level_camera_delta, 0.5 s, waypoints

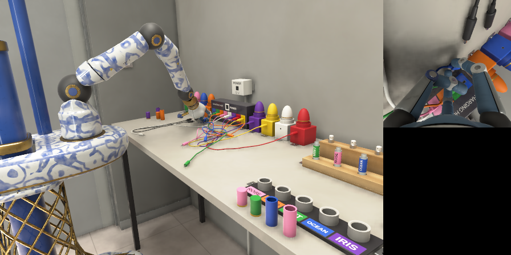R 41 351 1417, 33 71 62, 33 -70 63, 26, tips 0 29 103, 15 9 147, -14 11 147. Base. Camera 360, -2 26 97, 100 7 0

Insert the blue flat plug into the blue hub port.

R500506500500500501498t500499500i500494500m498498500 B500500500
